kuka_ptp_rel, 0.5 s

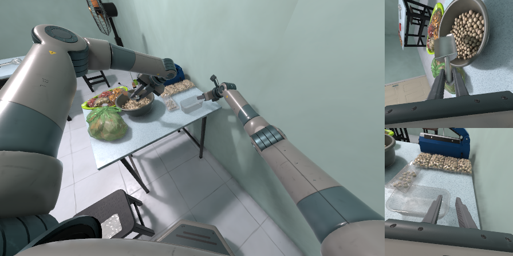R joints 62 -1 -43 44 -126 46 -22, 914 84 68, 56 56 -61, 70 -71 0, 38. L joints 105 28 -126 80 -103 104 61, 691 423 176, -5 77 -63, 21 -61 -76, 21. Torso joints 589. Camera 136 15 603, 66 11 -74, 17 -99 0

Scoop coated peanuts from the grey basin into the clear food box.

R: PTP_REL {A1 0.21, A2 -0.51, A3 -0.01, A4 -1.28, A5 0.36, A6 -0.60, A7 -0.73}
L: PTP_REL {A1 -0.57, A2 -4.52, A3 -7.94, A4 -2.58, A5 -1.55, A6 2.57, A7 -23.70}
L: GRIP(0.4)
